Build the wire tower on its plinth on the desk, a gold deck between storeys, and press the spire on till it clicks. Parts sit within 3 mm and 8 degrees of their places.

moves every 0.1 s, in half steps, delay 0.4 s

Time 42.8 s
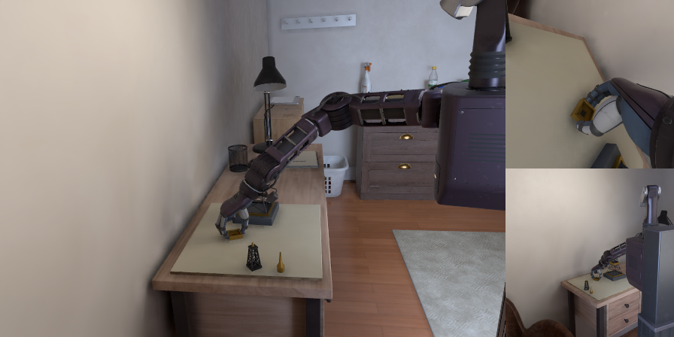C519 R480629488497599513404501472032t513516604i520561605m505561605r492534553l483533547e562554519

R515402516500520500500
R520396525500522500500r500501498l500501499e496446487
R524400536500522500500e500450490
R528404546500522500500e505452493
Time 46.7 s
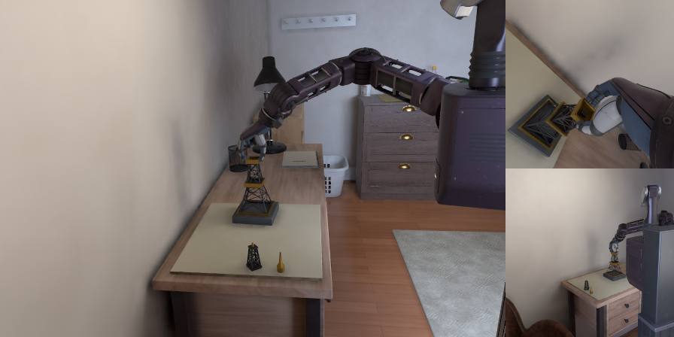C519 R495586519503599514402500520032t513516604i520561605m505561605r491536547l482535543e584526536

Rt500496500i500504500m500504500
Rt500494500i500507499m500508500r500500501l500500501
R506498499r501497503l500499503
R506486497t500497500i500504500r500498505
R504472489m500501500r500499503l501498505
R505468469r500500502l500500503e457484461
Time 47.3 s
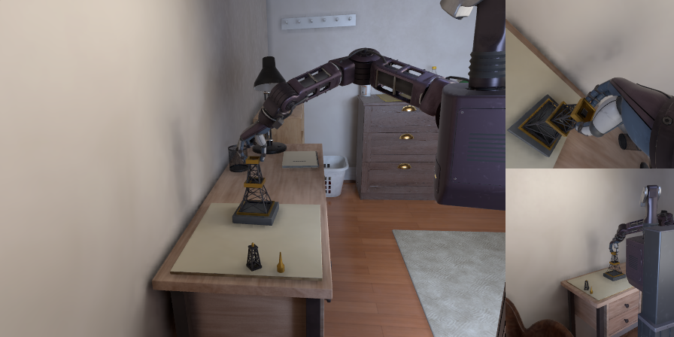C519 R495586519503599514402500520037t513514604i520563605m505563605r491536547l482535543e584526536

R504474442r500501503e447482452
R504496414498492500500l500500501e438494448
R501520398496484501500t500501500r500501503e430510445
R502540392494476499500r500500502
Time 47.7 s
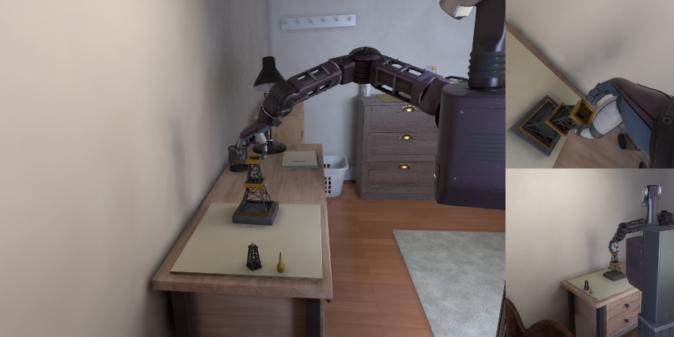C519 R495583518503599514402500520047t513509604i520569605m505569605r491534551l482534546e584525536

R502548394494470499500l501500501
R502552396494466499500r500499501
R503554398494466499500
R503554398492466499500
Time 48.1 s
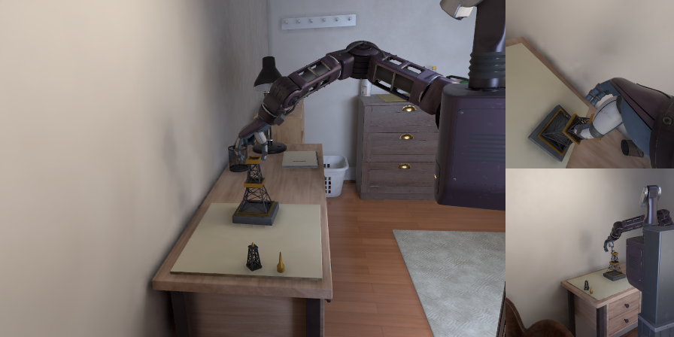C519 R495582503502599513401500515047t513509604i520569605m505569605r492535554l482533549e580521531

R502554396492466499500l500499501
R502554396494466499500
R503554400494466499500
R506552414494466499500
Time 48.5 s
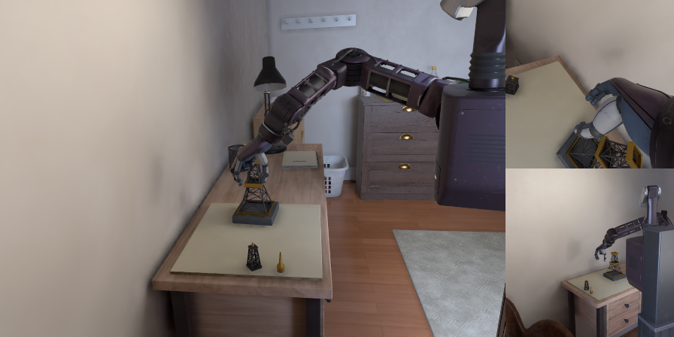C519 R494591482501600509400501493047t513510604i520569605m505569605r492534555l482533549e571526525

R506546430492468499500
R506538452494472499500
R507530470494478499500
R508518486496488501500
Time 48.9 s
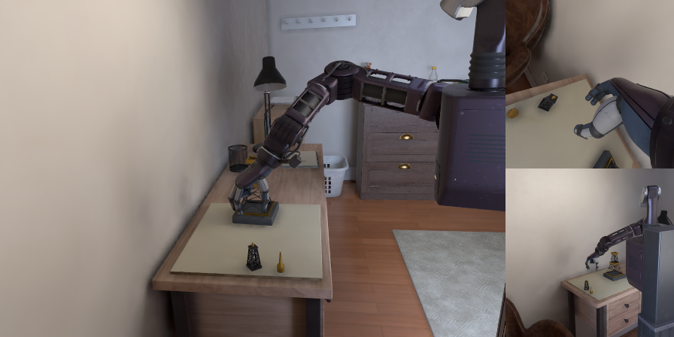C519 R494601461500600505405502470047t513510604i520569605m505569605r492534555l482532550e563534517

hold
hold
hold
R506514501502500500500t500505500i500495500m500495500
